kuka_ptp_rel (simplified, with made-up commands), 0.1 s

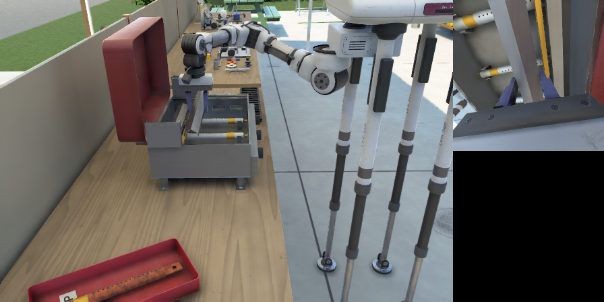R joints 41 109 -83 102 -70 93 -27, 712 109 192, 0 0 -100, 100 0 0, 44. Torso joints 583. Base. Camera 553 1380 674, 4 -89 -45, -100 -4 -3

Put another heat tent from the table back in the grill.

PTP_REL {A1 -0.17, A2 -0.03, A3 -0.14, A4 -0.31, A5 -0.08, A6 -0.01, A7 -0.17}
GRIP(33.7)
